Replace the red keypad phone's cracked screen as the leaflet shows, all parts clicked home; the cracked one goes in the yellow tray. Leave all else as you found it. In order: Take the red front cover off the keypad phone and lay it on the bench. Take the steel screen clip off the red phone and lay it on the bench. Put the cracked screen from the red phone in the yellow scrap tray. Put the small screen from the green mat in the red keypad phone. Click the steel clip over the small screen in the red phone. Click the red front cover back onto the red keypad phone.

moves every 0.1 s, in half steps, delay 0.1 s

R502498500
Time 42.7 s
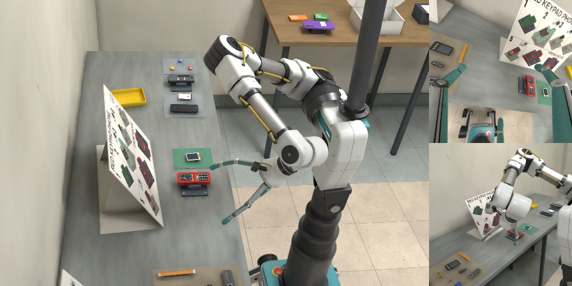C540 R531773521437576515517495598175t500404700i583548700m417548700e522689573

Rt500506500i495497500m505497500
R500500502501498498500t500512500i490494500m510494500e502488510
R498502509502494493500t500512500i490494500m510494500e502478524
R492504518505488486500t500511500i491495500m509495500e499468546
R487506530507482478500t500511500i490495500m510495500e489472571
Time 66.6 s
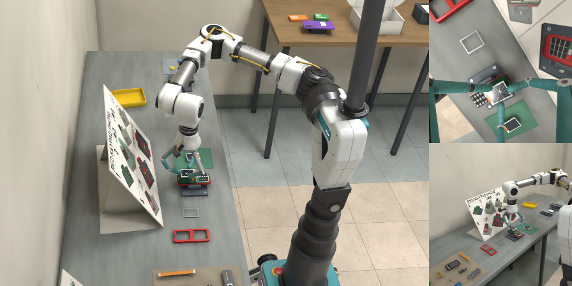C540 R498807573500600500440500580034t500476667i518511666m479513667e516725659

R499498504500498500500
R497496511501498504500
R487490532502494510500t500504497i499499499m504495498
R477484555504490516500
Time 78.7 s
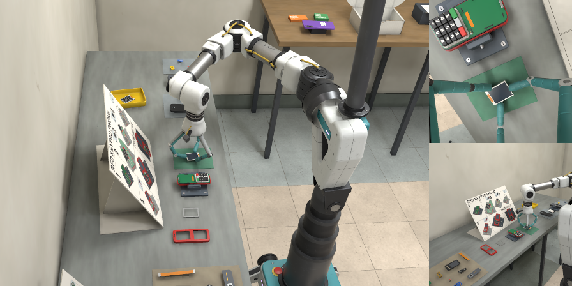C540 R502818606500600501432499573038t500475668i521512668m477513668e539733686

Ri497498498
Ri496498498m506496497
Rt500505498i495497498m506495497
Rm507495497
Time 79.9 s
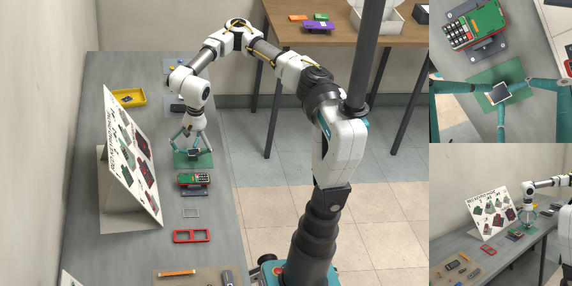C540 R503813606500600501432499573034t500476667i519510667m479514668e539731686

hold
R501496498
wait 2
R501496498
R501494498
R500486494
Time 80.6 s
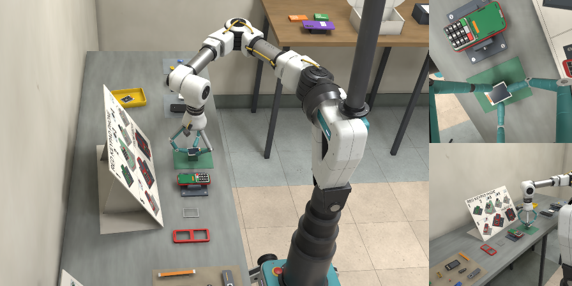C540 R503812606500600501432499573034t500476667i518510667m479514668e539731686

R500478485500502500500
R498474466498504499500
R494476444m506492496
R490482418498506499500e443490446
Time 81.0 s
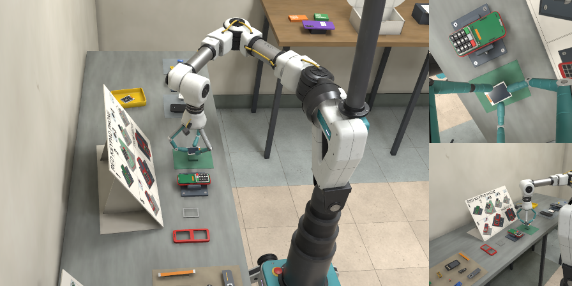C540 R502809603500600500433500574034t500476667i518510667m479514668e537730684

R485488401498508499500e431490429
R485494390498510499500e429492421
R485498390498510499500e435498421
R487504400496508499500e444504425
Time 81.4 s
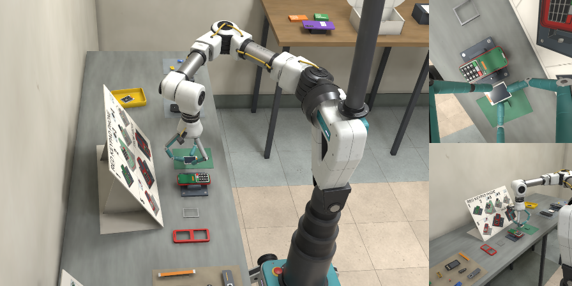C540 R499807586502600499436502577034t500476667i518510666m478513668e526729673

R489510416496506499500e458506440
R494514444
R496516468498504500500
R501514487
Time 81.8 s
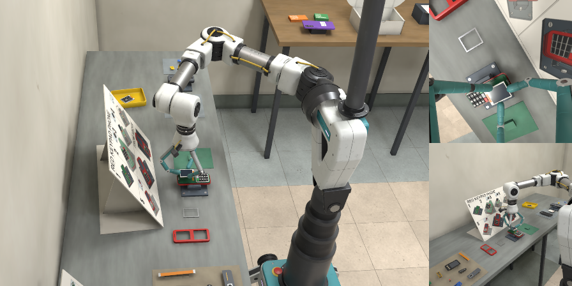C540 R497809573502600497439504579034t500476667i518510666m478513668e518729661

hold
R501502498t500507497i497499499
hold
hold
hold
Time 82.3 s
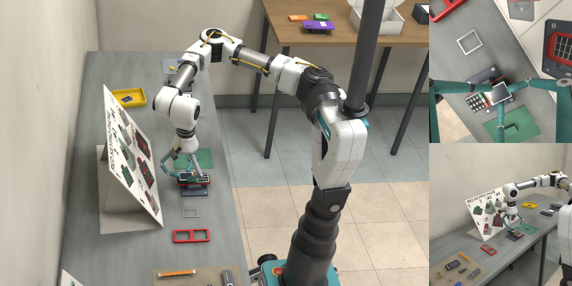C540 R497811572502600497440504580034t500476667i518511667m478513668e517730660

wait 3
R501500498500498500500
R503502497500496498500
R504506499
R504508499
R502508500
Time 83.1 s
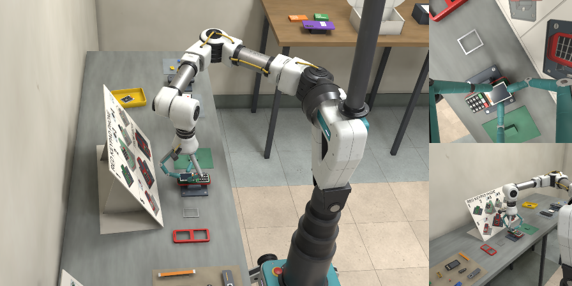C540 R497812572503600497439504579034t500476667i518511667m478513668e517730660

R501506498
R501506498i498499499m506492496
hold
hold
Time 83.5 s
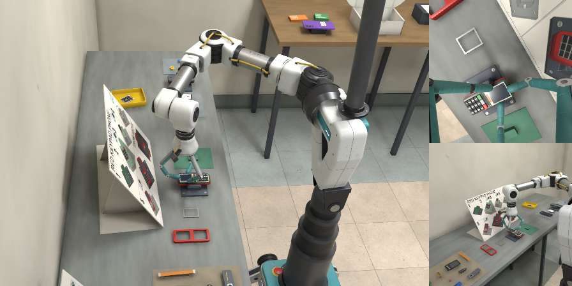C540 R497813572503600497438505579034t500476667i518511666m478513667e517731660

R501502498
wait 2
R501500498t500503498i499500500m503496498
R501498498t500500501i500500501m501500500
R504496499t500499500i501501500m499500500
R503492497t500498500i502501500m499501500
R506484490t500497500i503501500m498501500
R507474478t500495501i507504500m496503504
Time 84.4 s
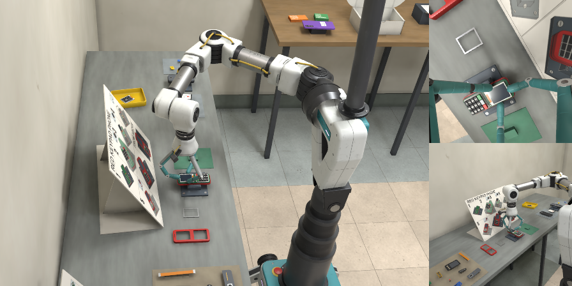C540 R497813572503600497438505579036t500475667i519511666m477513667e517731660

R511470452500500502500i506503501m497501501
R514472424503502503500t500497500
R520484398505504503500i502501501m500500498
R524500383505506503500m500500499
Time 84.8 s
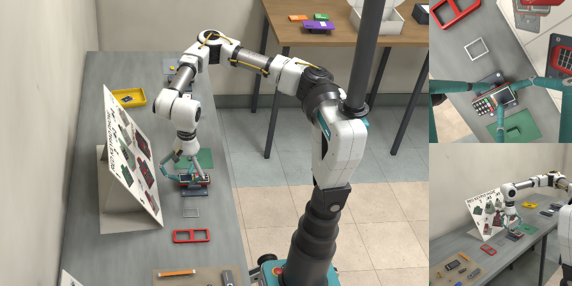C540 R498809566502600497439504579046t500470668i525515667m474515669e514729655

R525520385e460504390
R522536398503504503500
R516540426
R511536452
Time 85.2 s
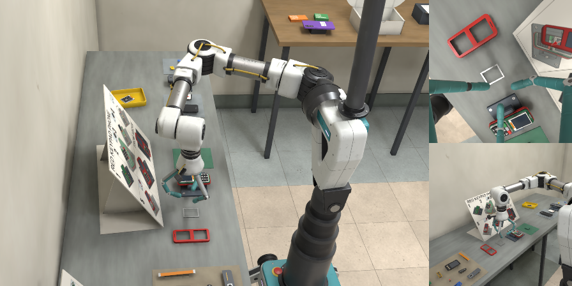C540 R502811547501600500441501581047t500470667i526515668m474515668e506729635

R508526475
R504514491
hold
hold
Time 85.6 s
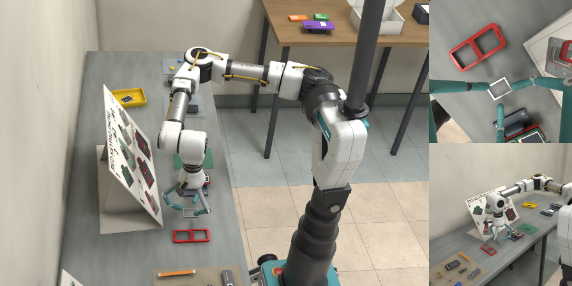C540 R503817541501600500441500581047t500470667i526515668m474515668e505732629

hold
R501502498
R503506497
R503514497
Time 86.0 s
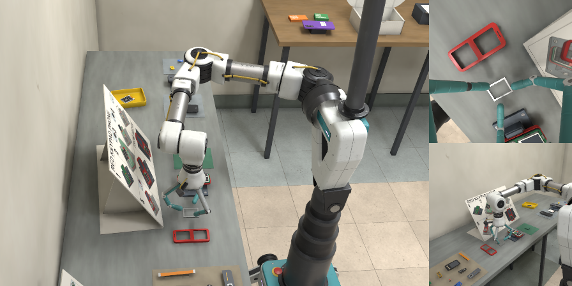C540 R503817541500600500441500581047t500470667i526515668m474515668e505732629

R503520497
R501522498
R502520500
R502514500
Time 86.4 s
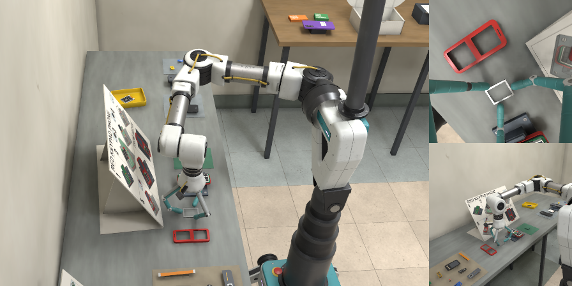C540 R503821541500600500441500581047t500470667i526515668m474515668e505734629

R502508500
R502506500
Rt500499501
hold
hold
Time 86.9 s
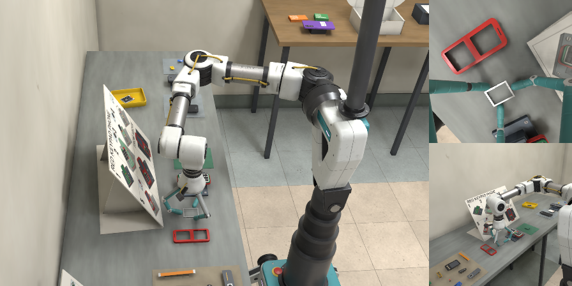C540 R503822541500600499441501581047t500470667i526515667m474515667e505735629

hold
Rt500499502
hold
Ri501500501m499500501
R502506500502502501500t500498502
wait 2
Rt500497502
Rt500504501i496497500m504497500
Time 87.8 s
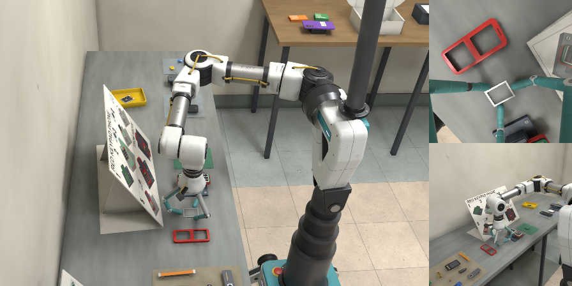C540 R503822541500600499442501581047t500471667i526515667m474515667e505735629

R500506502502500501500
R501506504t500504500i496497500m504498500
Rt500501500i499500500m501499500
Rt500503499i496498498m505498498
Ri495498498m505497498
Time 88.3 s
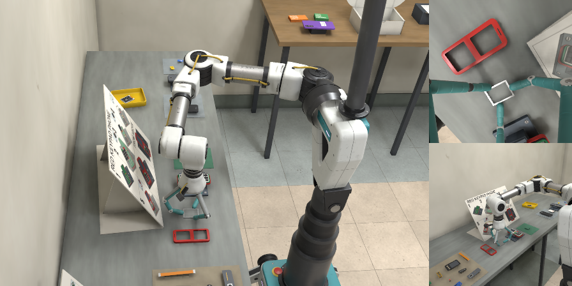C540 R503822541500600500442500581040t500473667i523513667m477513667e505734629

hold
Rt500503499
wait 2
R500502502
R500500502
R500490502
R502476501
R502466500t500505498i496497498m506497497
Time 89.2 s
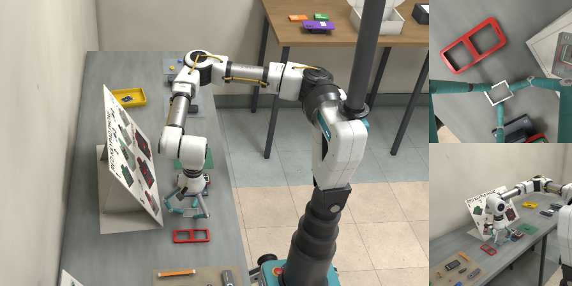C540 R503821542500600500442500581039t500473666i522512667m477513667e505734629

R504466499i495497498m507496497
R504476499
Rm506495497
R501494498
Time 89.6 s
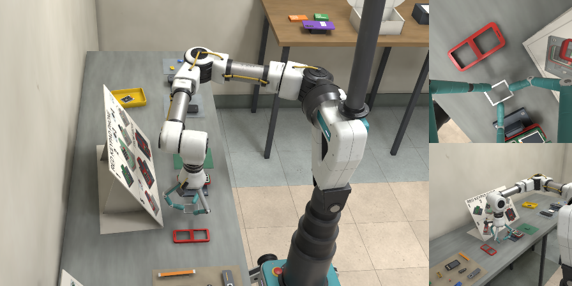C540 R503816542500600500442500581039t500474666i522512667m477513667e505732629

hold
hold
hold
R502496500
R502492500
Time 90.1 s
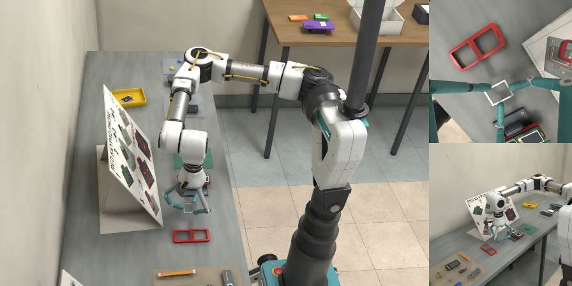C540 R503816542500600500442500581039t500473666i522512667m477513667e505732629

R501482506
R500472516
R495462545
R491460572500498500500
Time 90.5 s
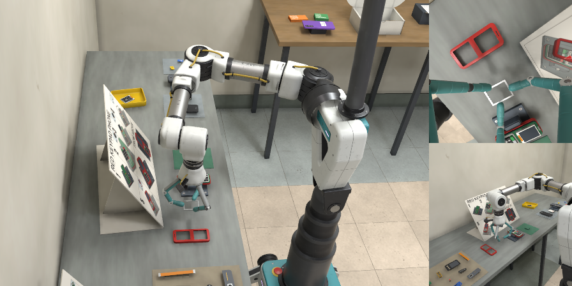C540 R503813543500600500442499581039t500473666i522512667m477513667e505730630

R486466600498498500500
R484474615498496499500e544490619
R484488615498496499500e550494617
R487500602e548502601
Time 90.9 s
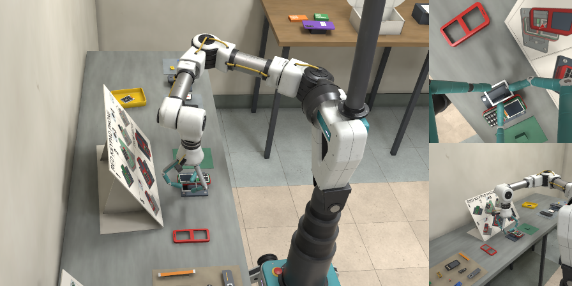C540 R500808560500600499440501580039t500473666i522512667m477513667e510728646

R491512572500498500500
R495516545
R499514519m506494496
R500510506
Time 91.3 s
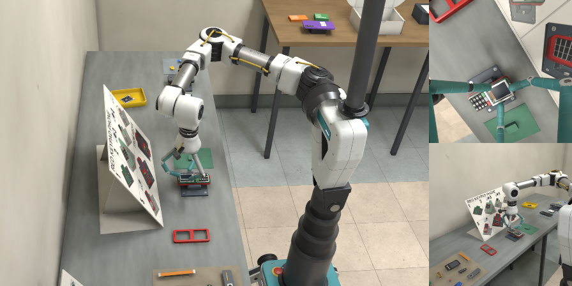C540 R498810572500600498439501580039t500473666i522512667m477513667e516729659

hold
hold
hold
hold
hold
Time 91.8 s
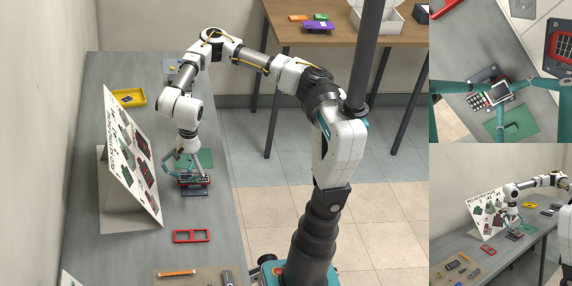C540 R498811573500600498439501580039t500473666i522512667m477513667e517729660

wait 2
R502500500498498500500
R502504500496496501500
R502506500
R502506500
R501506498t500506498i496498498m506494497
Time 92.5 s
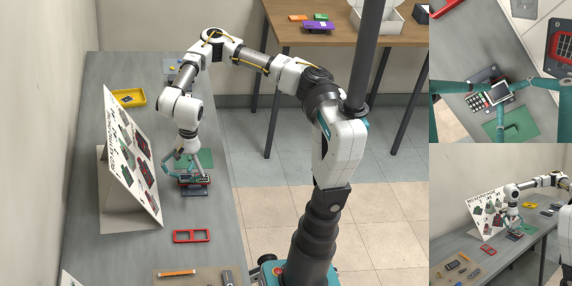C540 R498812573500600497438502579039t500473666i522512667m477513667e517730661

R502506500
R502506500
R504506499
hold
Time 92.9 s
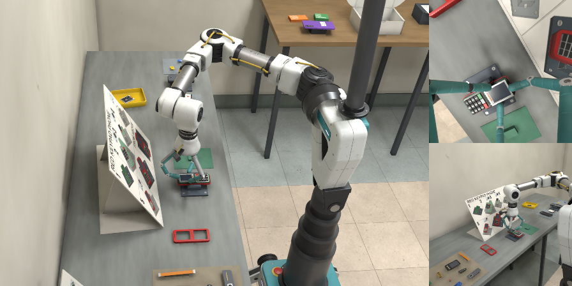C540 R498813573499600497438502578039t500473666i522512667m477513667e517730661

hold
R502500500t500504499i497499499m504495498
R502498500t500501500i499500500m501498500
R502496500t500499500i501500500m499500500
R502490500i501501500m499501500
R502476500t500498502i502501500m498502500
R503460497t500498503i502501500
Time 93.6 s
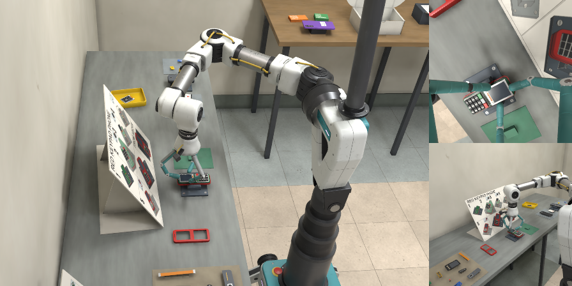C540 R498813573500600497438502578041t500472666i522513667m476513667e517731661

R503446497t500499500i503502500m498501500
R503438497t500499499i503502501
R501448498
R502464500m500501501
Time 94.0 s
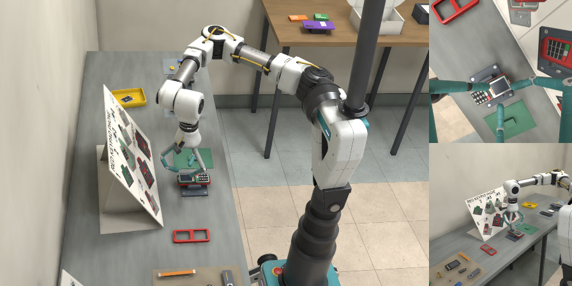C540 R498804573499600497438502579046t500470667i526515667m474515667e518727662

hold
hold
hold
hold
R502498493t500495514i505503514m495502514
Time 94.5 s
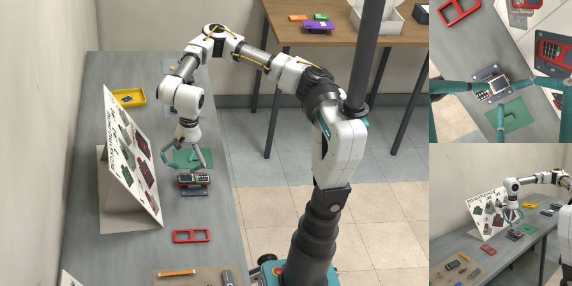C540 R498801573500600497438502578047t500470667i526515668m474516668e518726662

R504498484t500488529i510506529m490505529
R511496460t500485526i512507527m487507527
R514496435t500490513i511506514m489506514e470494446
R521496404502502500500t500485504i512507504m488507504e458486416
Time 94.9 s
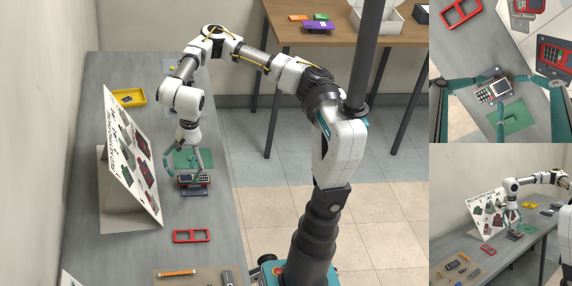C540 R499801569500600497438502578079t500454697i540523697m460523698e517726660

R525496385t500483502i514508501m486508501
R528494373502502500500t500482501i515509500m485509500
R531496369i510506500
R530496367502502500500
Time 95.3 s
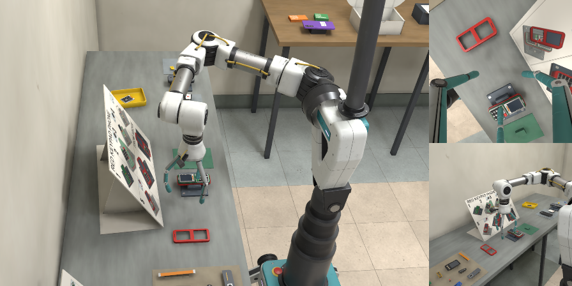C540 R502801551500600498439502579119t500434700i557533699m443533699e509723643

R529498369
R530504373502502501500
R528512382
R523520402
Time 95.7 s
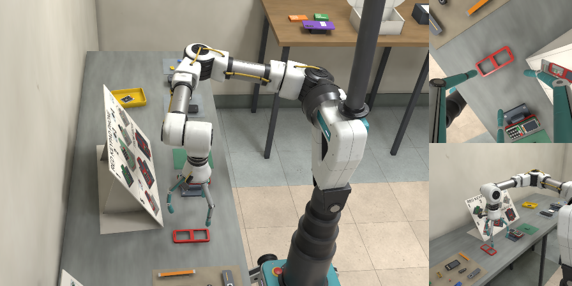C540 R507801529500600500440500580124t500432699i560534699m441534699e504723620

R517524428
R510518458
R505512480
R502504493
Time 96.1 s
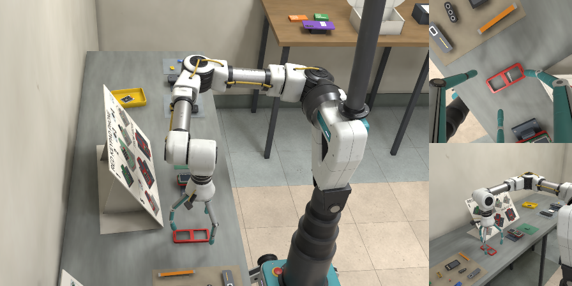C540 R509805517500600500440500580124t500432699i560534699m441534699e503725606

R503502497500500500500
hold
hold
hold
Rt500523500i508505500m520488500
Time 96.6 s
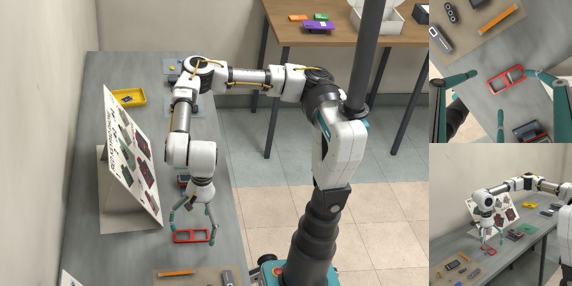C540 R509805517500600500440500580124t500432699i560534699m441534699e503726605

hold
Rt500519500i508505500m518490500
Ri507504500
Rt500503500i506503500
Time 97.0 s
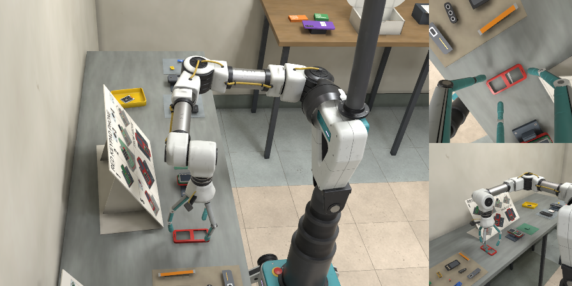C540 R509805517500600500440500580099t500456700i569540699m462522699e503726605

hold
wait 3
R502502500
R502508500
R502520500
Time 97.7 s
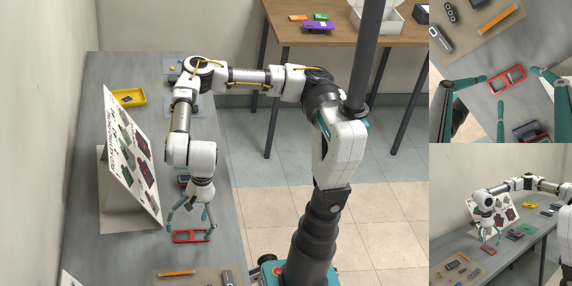C540 R509806517500600500440500580100t500457700i574542699m463522699e503726605

R502530500
R504536499e500512498
R504532499e500512498
R504522499
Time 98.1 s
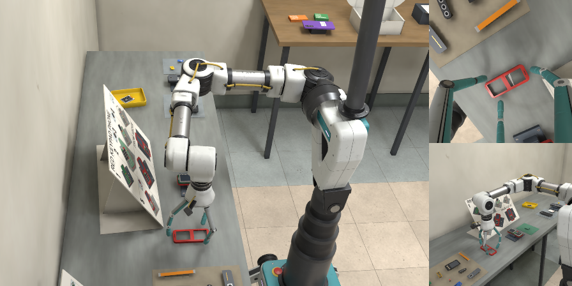C540 R509811517500600500440500580100t500457700i574542699m463522699e503728605

R502514500
hold
hold
hold
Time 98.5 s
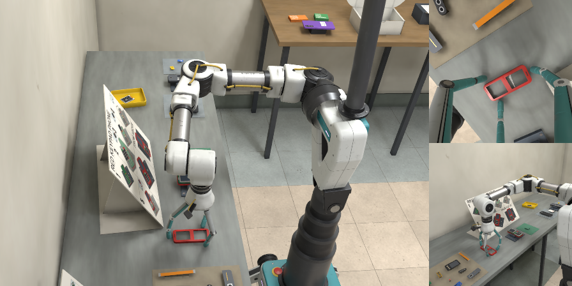C540 R509813517500600500440500580100t500457700i574542699m463522699e503729605

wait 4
Rt500508500i495498500m507495500
hold
Rt500508500i495497500m507496500
Rt500507500i496497500m507496500
Rt500506500i496497500m507496500
